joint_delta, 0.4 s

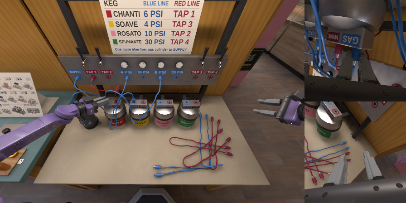R joints 106 113 84 116 91 65 -90, 460 -473 340, 69 32 -64, 71 -45 54, 38. L joints 49 79 113 106 149 15 98, 591 282 235, 73 -60 -31, 63 77 -1, 17. Torso joints 764. Base. Head 1 48. Camera 129 1 738, 67 1 -74, 1 -100 0

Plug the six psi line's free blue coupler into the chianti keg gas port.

R500501500500500500499500 L499500500500501500498521 B500500500
